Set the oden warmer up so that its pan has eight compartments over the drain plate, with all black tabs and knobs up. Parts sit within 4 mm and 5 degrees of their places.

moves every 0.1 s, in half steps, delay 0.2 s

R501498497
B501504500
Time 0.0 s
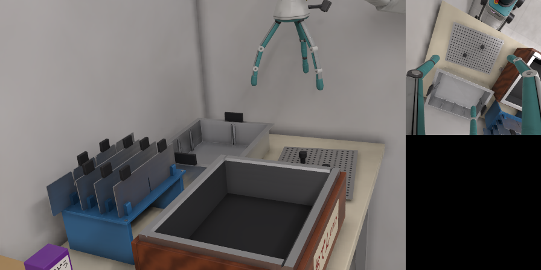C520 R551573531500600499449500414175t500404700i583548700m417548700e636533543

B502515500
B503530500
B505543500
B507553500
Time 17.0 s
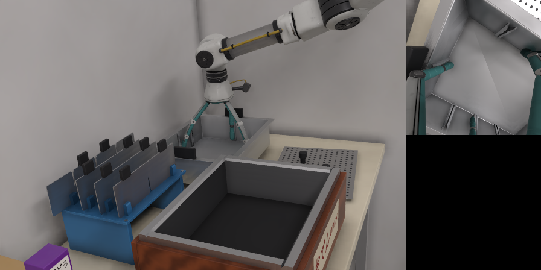C520 R505630569502600504457505410175t500439702i606559687m393559688e579528519

R507376497
R507358497
R507348497
R505344493
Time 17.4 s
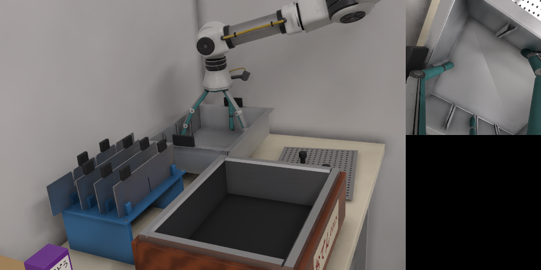C520 R505616570502600504457505410175t500439702i606559687m394559688e586522525

R506344489
R509348473
R514362452t500478496i513498494m482506487
R519386426500498498500t500478493i506492500m491495496
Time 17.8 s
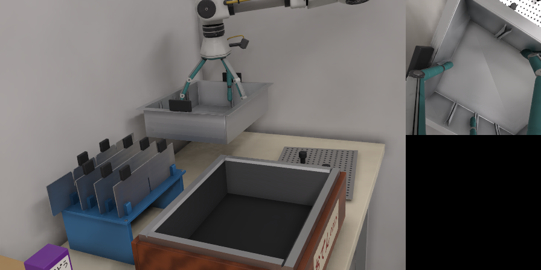C520 R505592569502600504456504410175t500421699i610573680m390572682e591512532

R522408406t500479493i503495501m497495500
R520442420t500483494i502501499m501498502
R514468452500500498500t500489497
R508488479t500491497
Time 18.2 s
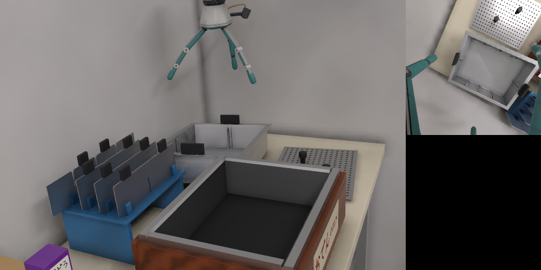C520 R507574558502600505457505410175t500395691i619568677m379570675e598505536

Rt500491497m501499501
R503498496t500491496
Rt500492496
R503500496t500531513i461477523m539477522
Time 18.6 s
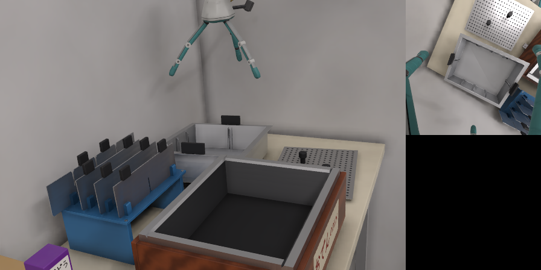C520 R508572554502600505457505410175t500381687i620569677m380569677e598504536

R497514495498498502500t500539515i456475523m544475523
R493528495495496503500t500533510i464479515m536479515
R487540492493494503500t500516502i483491503m516491503
R485544491493494503500t500512500i489494500m511494500
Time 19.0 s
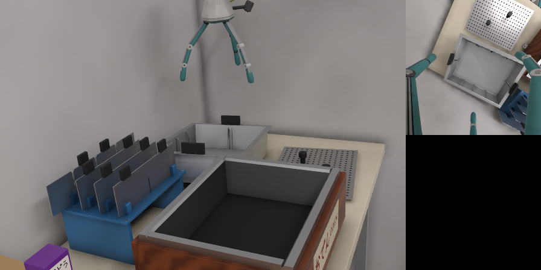C520 R508573554502600504458504410170t500412699i581546698m419547698e598505536

R486544489493494503500t500511500i490494500m510494500
R486544489493494505500t500511500i490494500m510494500
R486546489491492505500t500512500i489494500m510494500
R485546491491492505500t500511500i489494500m510494500
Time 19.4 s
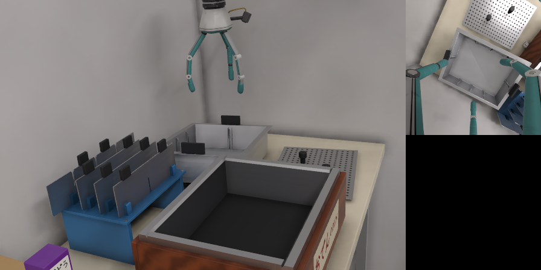C520 R505581552501600500461500408134t500429700i564537699m435537700e596510534

R485546491493494505500t500511500i489494500m510494500
R485544491493494503500t500512500i489494500m510494500
R487544492493494503500t500512500i489494500m510494500
R489546492t500512500i490494500m510494500
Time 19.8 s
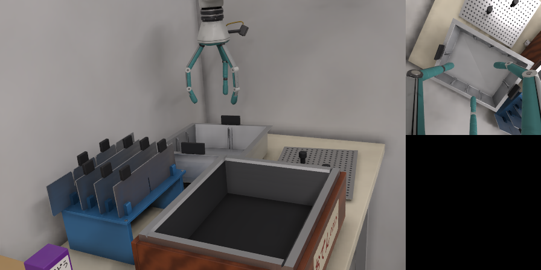C520 R502589551499600495464495407102t500444700i550529699m449529700e593514531

R493546493495496503500t500512500i490494500m510494500
R495546493t500505500i491494500m511494500
R499542496t500504500i496497500m505498500
R499538496i497498500m504498500
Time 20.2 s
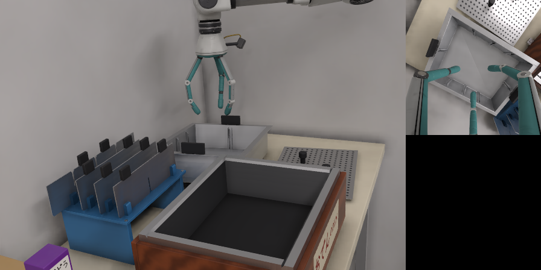C520 R500597550498600492467491406071t500461700i537521699m462522700e591518529

R500524498t500506499i495497499m505497499
Rt500501500i499500500m501500500
Rt500499500m500500501
Rm499500500
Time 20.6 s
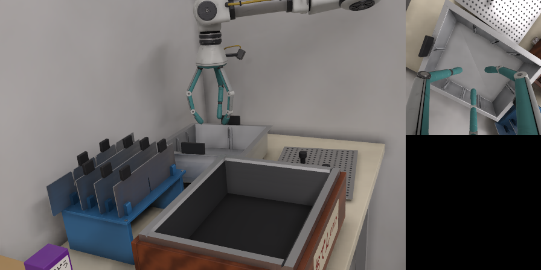C520 R499603550497600491467491406058t500465699i531518699m469518699e590520528

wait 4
R502498498
R502498500
hold
hold
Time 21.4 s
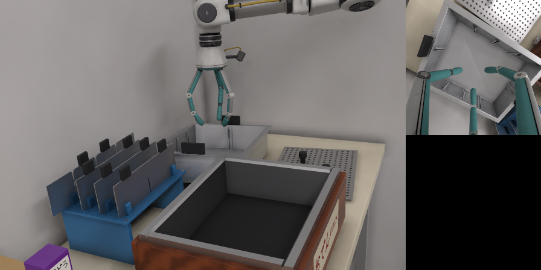C520 R499603550497600491467491406061t500463700i532519699m468518699e590520528

hold
R504522499t500496500i503502500m496502500
R506548503t500490500i508504500m491505500
R509578510
R509594520
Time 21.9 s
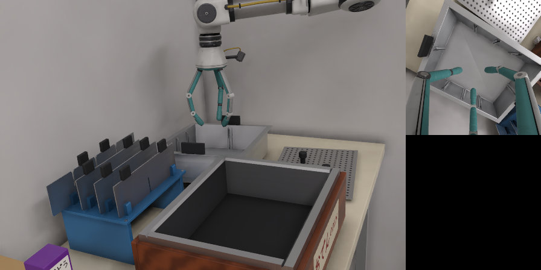C520 R500605550497600491467491406066t500460700i534520699m466519699e589522527

R515598531i502501500
R519594542502498500500
R523582546
R519568542
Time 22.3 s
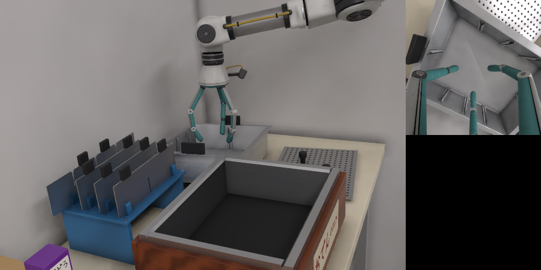C520 R501620554497600491467490406080t500453699i540523699m459523699e585527522

R516544527
R510522514
hold
hold
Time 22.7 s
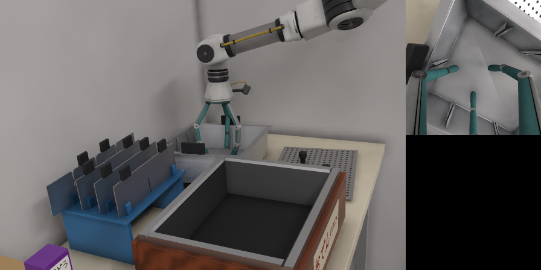C520 R503631561497600491468490406080t500453699i541523699m459523699e579529518

hold
hold
Ri512507500m488507500
Ri519511499m482511499
Ri519511499m481511499
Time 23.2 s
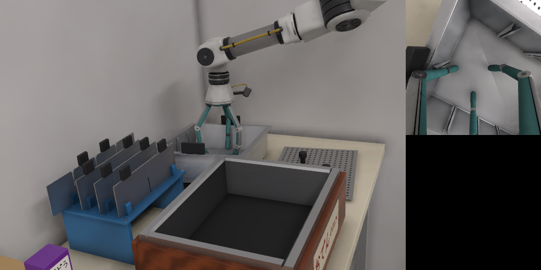C520 R503632561497600491468491406081t500453699i541524699m459523699e579529518

Ri519511497m481511497
Ri519511496m481511496
Ri519511495m481511495
Ri518511494m482511494
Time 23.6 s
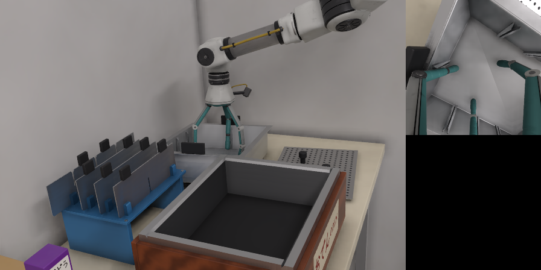C520 R503632561497600491468491406121t500453699i567539698m433538697e579529518

Ri514509495m486508495
Ri511506496m490506497
Ri508504498m493504498
Ri507504498m494504498
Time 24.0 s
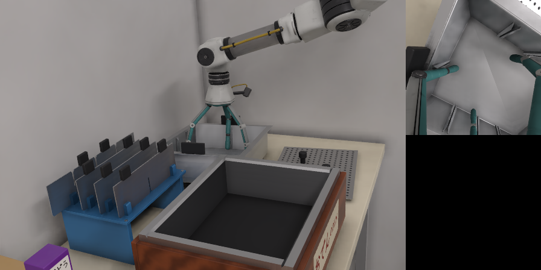C520 R503632561497600492468491406156t500453699i589552691m411551691e579529518

Ri506504498m494504498
Ri506504498m494503498
Ri506503498m494503499
Ri506503497m494503498
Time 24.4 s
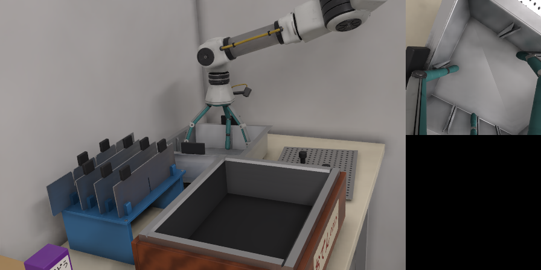C520 R503632561497600492468491406170t500453699i599557688m402557688e579529518

Ri506503497m494503498
Ri506503497m493504497
Ri505503498m494504497
Ri505503498m491505494
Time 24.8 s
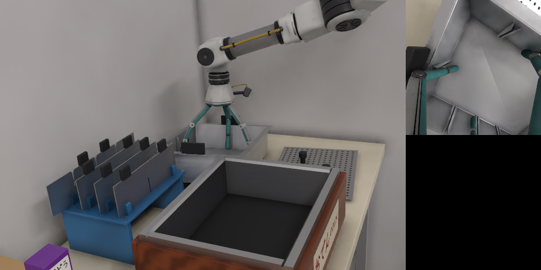C520 R503632561497600492468491406175t500453699i607562684m395561686e579529518

Rt500488500i507503496m487507490
Rt500478499i511504492m483507487
Rt500479499i516506488
Rt500478499i517508487m484507488
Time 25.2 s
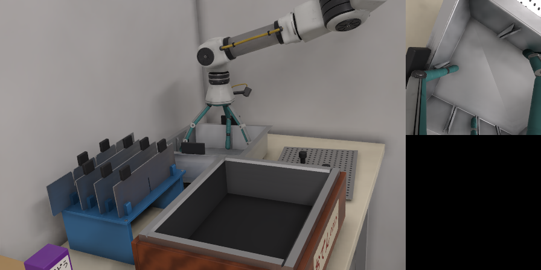C520 R503632561497600491468491406175t500449700i607562686m394562686e579529518

Rt500478498i516509487
Rt500478498i515511487m485510488
Rt500478497i514514487m487513488
Rt500478497i511518487m489517488
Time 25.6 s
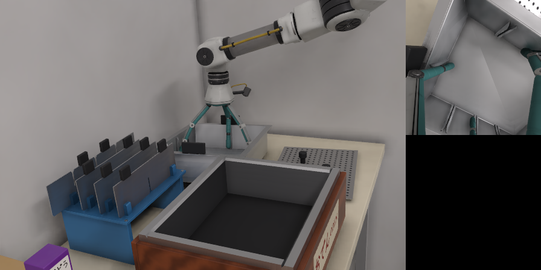C520 R503632561498600492468492406175t500439700i606557687m394557687e579529518

Rt500478497i510520487m490520487
hold
Ri509520488
hold
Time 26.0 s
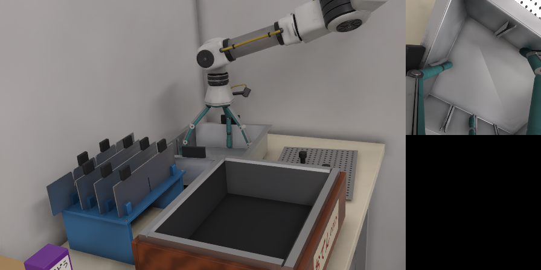C520 R503632562498600494468494405175t500437701i606557687m394556687e579530518

hold
R504486499
R506478501
R506468503
R504464503
R504468501
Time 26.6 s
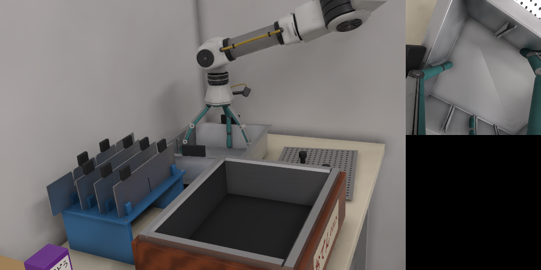C520 R503631562498600494468493406175t500437701i606557687m393557687e580529519

R505472497
R505478497493500503500
hold
hold
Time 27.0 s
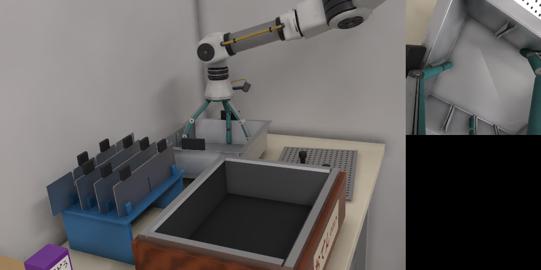C520 R503628563498600493468492406175t500437701i606557687m393557687e581528520

hold
R505468495
R505444495498500500500
R505412495500500500500
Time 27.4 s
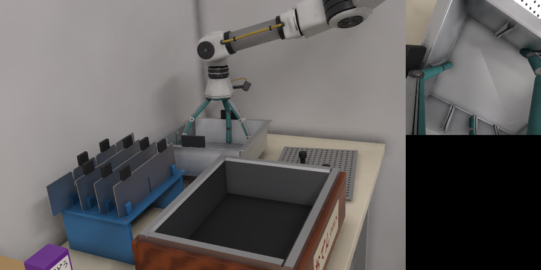C520 R503627563497600492468491406175t500437701i606557687m393557687e581527520

R505390495502500498500
R503372494504500499500
R503362494504500499500
R503358494504500499500
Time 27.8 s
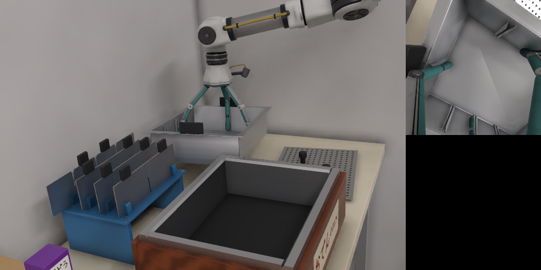C520 R503613563498600495468494406175t500437701i606557687m393557687e587522526

R503358494504500499500
R506358487505502497500
R508362477
R512370455502502498500
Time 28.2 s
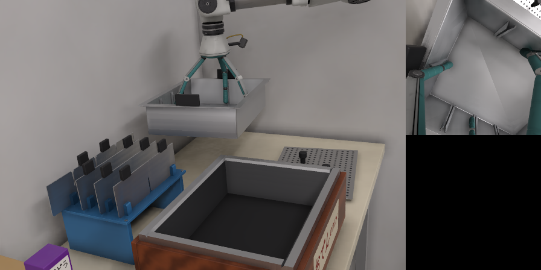C520 R503592562500600500467500406175t500437701i606557687m393557687e591514531

R516384432502502498500
R522410406
R527436387498502500500
R529462375498504500500
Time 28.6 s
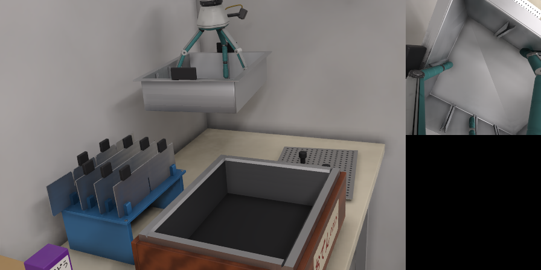C520 R505574554502600503466503406175t500437702i606557687m393557687e596507535

R530482369
R529496367496504501500
R529504367494504501500
R527510367494504501500
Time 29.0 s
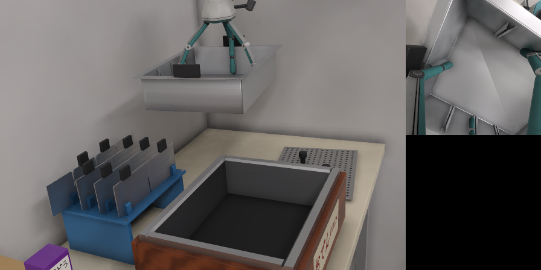C520 R510571534502600505464505407175t500437702i606557687m393557686e600504536

R527514367494504501500
R525520366494504501500
R523524368
R520530370494504501500
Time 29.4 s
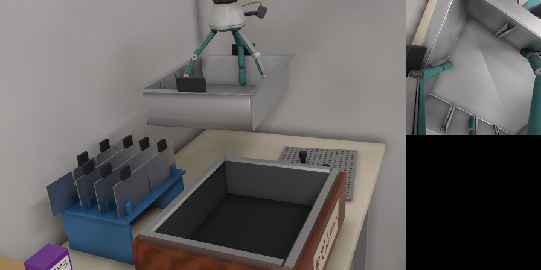C520 R514574513502600504461505408175t500437702i606557687m393557687e600508535

R520532372
R520538372496504501500e472544473
R520542373e474542473
R517544375495504503500e472550465
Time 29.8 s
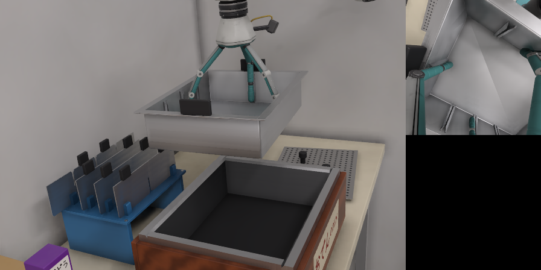C520 R517580493503600504459505409175t500437702i606557687m393557686e597518530

R517546377e473556459
R517548379493504503500e470542464
R515546387e470538464
R515538403e475534465
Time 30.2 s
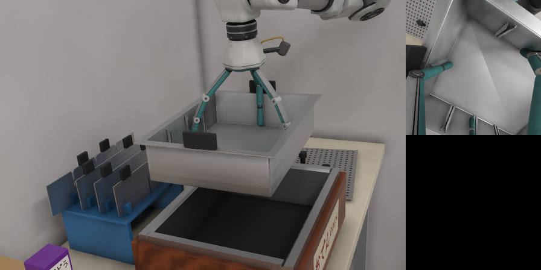C520 R519589474503600504457505410175t500437702i606557687m393557686e591528524

R513530421493502503500e483530469
R509516449e491518480
Re497506493
hold
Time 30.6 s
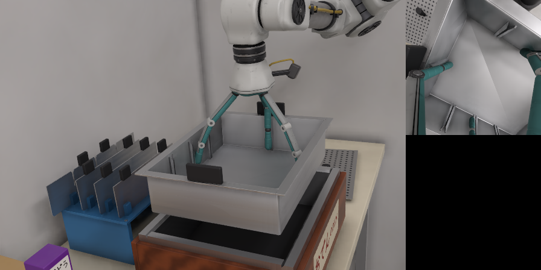C520 R521595460503600503456504410175t500437702i606557687m393557686e587534518

hold
hold
hold
R504506499502500500500
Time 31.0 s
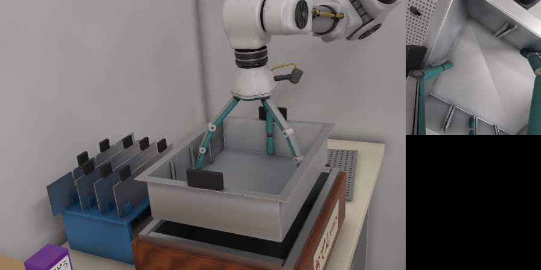C520 R521596459503600503456504410175t500437702i606557687m393557686e587535518

R506520501506500499500
R506526499
R505524497
R503520496
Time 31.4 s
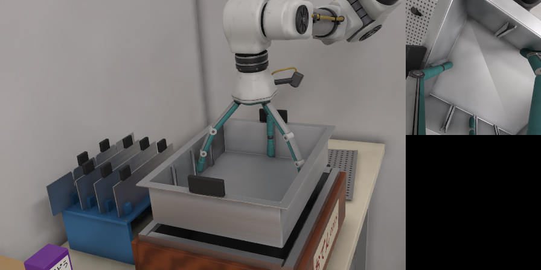C520 R522599460504600506456507410175t500437702i606557687m393557686e586536516

R501520494495500503500
R501522496493500505500
R503526496
R502540498493500503500
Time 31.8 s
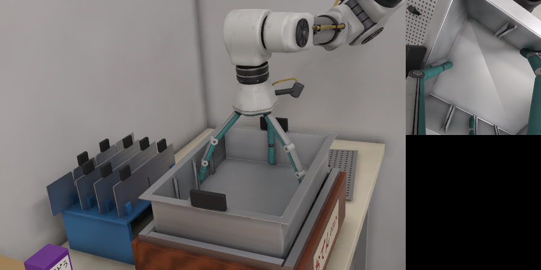C520 R522604459504600506456507410175t500437702i606557687m393557686e587537515

R502552498
R503562496
R503562496495500503500
R503552496
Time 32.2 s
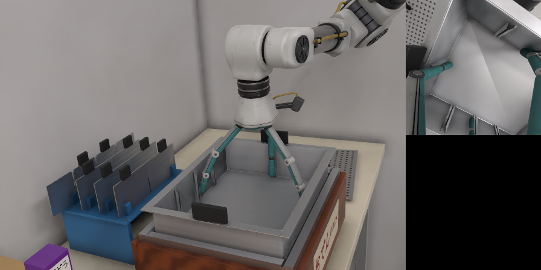C520 R522612459504600505456506410175t500437702i606557687m393557686e589539514

R503540496
R500522498
hold
hold
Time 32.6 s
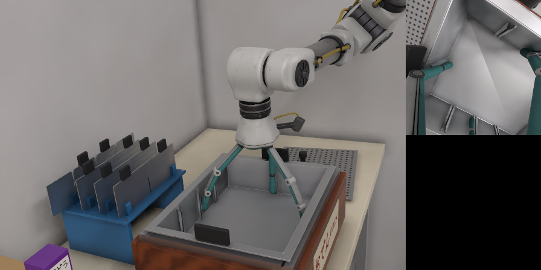C520 R522621459503600504456505410175t500437702i606558687m393557686e591542513

hold
R503496496t500496498i474489513m527489513
R501496496t500502498i469486513m532486513
R502496498t500507499i470483511m531483512
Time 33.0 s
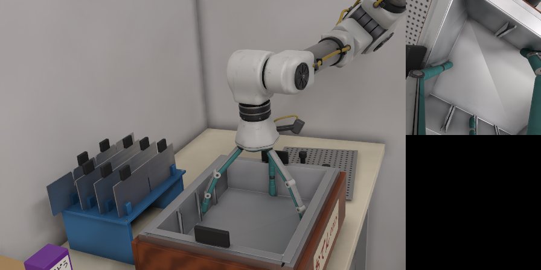C520 R521621459503600504456505410175t500434701i602559688m397558688e591542513

R504502499502500498500t500511500i485490503m516490503
R502502498t500505500i489493500m511493500
R503496496t500504500i490494500m510494500
R501476496i490494500m510494500
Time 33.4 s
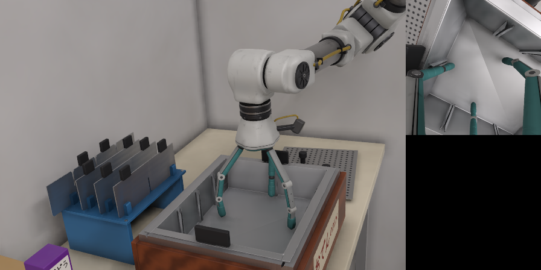C520 R522621459503600504456505410130t500444700i569540700m432539700e591542513

R499452492i489494500m511494500
R494422485i490494500m510494500
R490398476500504502500i490494500m510494500
R495380479497516504500t500507499i493496500m508496500
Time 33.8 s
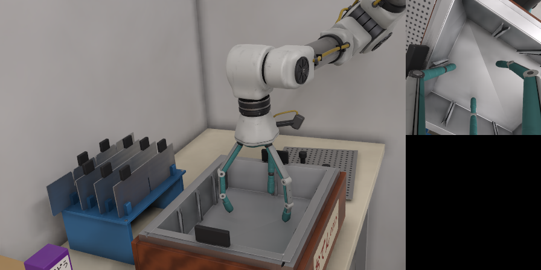C520 R521615458503600505456505410107t500446700i555532699m446531699e589541513

R504376490495530503500t500520497i477487498m523487498e485460528
R513392506495540505500t500498500i497499500m502499500e497444542
R515416517495540505500e510444546
R514448513495530503500e514460535
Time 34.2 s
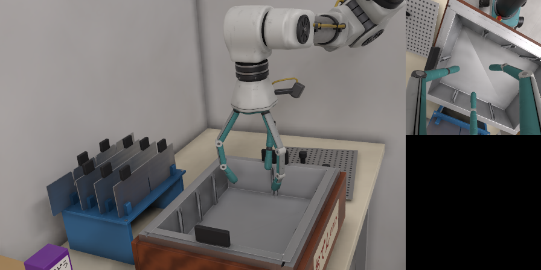C520 R521597456501600502445503417073t500458698i538522699m463522699e586536516

hold
hold
hold
hold
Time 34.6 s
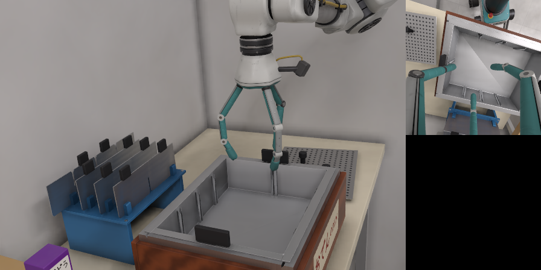C520 R522590458500600500435500424094t500446700i546527699m454527699e587531520

hold
hold
hold
R500500498
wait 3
R513498520500514500500t500497500i503501500m497501500
